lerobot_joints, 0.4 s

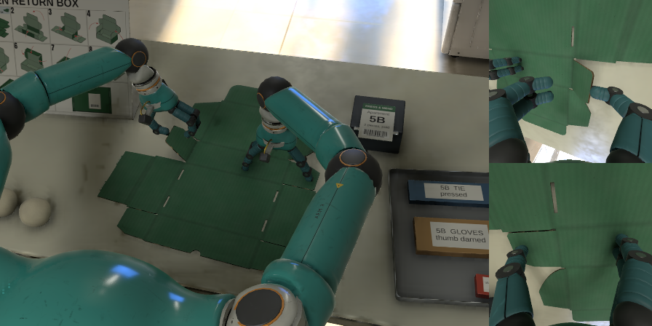R joints 105 40 -79 61 89 -80 -41, 632 -117 16, 1 0 -100, 8 100 0, 126, tips 0 -76 145, 12 75 146, -12 74 146. L joints 107 49 -79 62 108 -72 -62, 647 120 69, 1 -32 -95, 9 95 -31, 50, tips 0 36 129, 12 -31 130, -12 -31 130. Torso joints 378. Base. Camera -245 -333 1061, 63 21 -75, 25 -97 -6
{"right_j1.pos": 105.0, "right_j2.pos": 39.7, "right_j3.pos": -79.1, "right_j4.pos": 61.4, "right_j5.pos": 88.6, "right_j6.pos": -79.6, "right_j7.pos": -40.9, "right_grip.pos": 100, "right_thumb_x.pos": 0.0, "right_thumb_y.pos": -75.6, "right_thumb_z.pos": 145.4, "right_index_x.pos": 11.5, "right_index_y.pos": 74.7, "right_index_z.pos": 146.1, "right_middle_x.pos": -11.5, "right_middle_y.pos": 74.4, "right_middle_z.pos": 146.2, "left_j1.pos": 107.1, "left_j2.pos": 48.6, "left_j3.pos": -79.4, "left_j4.pos": 61.6, "left_j5.pos": 108.2, "left_j6.pos": -71.5, "left_j7.pos": -61.9, "left_grip.pos": 39, "left_thumb_x.pos": 0.0, "left_thumb_y.pos": 35.6, "left_thumb_z.pos": 129.2, "left_index_x.pos": 11.5, "left_index_y.pos": -31.2, "left_index_z.pos": 130.4, "left_middle_x.pos": -11.5, "left_middle_y.pos": -31.2, "left_middle_z.pos": 130.4, "t1.pos": 378.5, "forward.pos": 0.0, "left.pos": 0.0, "turn_left.pos": 0.0}

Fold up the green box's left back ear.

{"right_j1.pos": 104.4, "right_j2.pos": 38.2, "right_j3.pos": -79.8, "right_j4.pos": 59.8, "right_j5.pos": 88.2, "right_j6.pos": -79.2, "right_j7.pos": -41.0, "right_grip.pos": 94, "right_thumb_x.pos": 0.0, "right_thumb_y.pos": -61.9, "right_thumb_z.pos": 150.1, "right_index_x.pos": 11.5, "right_index_y.pos": 67.9, "right_index_z.pos": 148.9, "right_middle_x.pos": -11.5, "right_middle_y.pos": 71.7, "right_middle_z.pos": 147.3, "left_j1.pos": 105.5, "left_j2.pos": 48.0, "left_j3.pos": -80.2, "left_j4.pos": 59.4, "left_j5.pos": 106.2, "left_j6.pos": -71.3, "left_j7.pos": -64.6, "left_grip.pos": 36, "left_thumb_x.pos": 0.0, "left_thumb_y.pos": 31.4, "left_thumb_z.pos": 131.3, "left_index_x.pos": 11.5, "left_index_y.pos": -31.4, "left_index_z.pos": 130.4, "left_middle_x.pos": -11.5, "left_middle_y.pos": -31.4, "left_middle_z.pos": 130.4, "t1.pos": 377.6, "forward.pos": 0.0, "left.pos": -0.1, "turn_left.pos": 0.0}
